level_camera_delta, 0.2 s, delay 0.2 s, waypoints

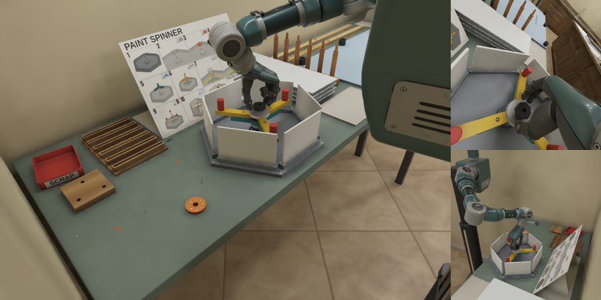R 74 424 777, -1 100 -1, 87 1 50, 42, tips 14 19 124, 23 75 125, 7 75 125, -10 40 66, -22 39 59. Base. Camera 529, -3 60 80, 100 5 0

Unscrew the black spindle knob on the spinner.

R500501500500499500494t501504500i500496500m500495500r500500499l500500500 B501500500
